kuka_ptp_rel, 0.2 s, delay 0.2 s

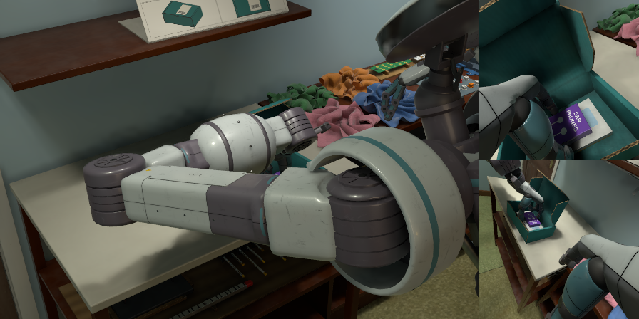R joints 31 57 23 122 86 -95 -10, 524 -433 981, -13 7 -99, 79 61 -6, 119, tips 21 -14 152, 30 125 155, 5 130 154. L joints 106 29 -94 119 37 -86 98, 650 -60 848, 1 -9 -100, -100 -6 -1, 44, tips 21 -14 153, 21 -102 154, 9 -55 92. Torso joints 401. Base. Camera -398 752 1732, 71 -48 -52, -57 -82 -2

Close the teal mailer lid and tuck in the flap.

R: PTP_REL {A1 -0.02, A2 -0.01, A3 0.05, A4 0.01, A5 0.01, A6 -0.01, A7 -0.01}
L: PTP_REL {A1 2.27, A2 0.11, A3 1.37, A4 1.28, A5 2.95, A6 -1.57, A7 -0.22}
L: GRIP(44.3)
